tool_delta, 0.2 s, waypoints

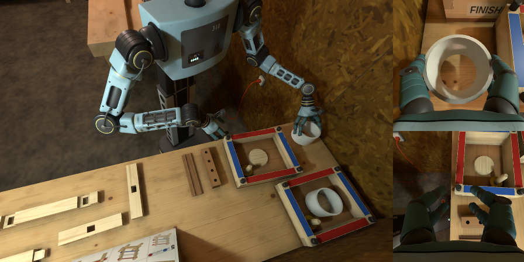R 140 705 423, 63 75 19, 28 1 -96, 40, tips 18 -28 131, 19 28 131, -19 29 131, -19 -28 131. L 625 804 486, 19 72 -66, -96 0 -28, 110, tips 19 62 131, 19 -64 132, -19 -61 132, -19 60 132. Base. Camera 906, 3 86 50, 100 -4 0

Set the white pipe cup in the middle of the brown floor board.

R500500500500500501501t500500500i500501500m500500500r500500500 L542534464500500500485t500481503i500531505m500532503r500469503 B500500500
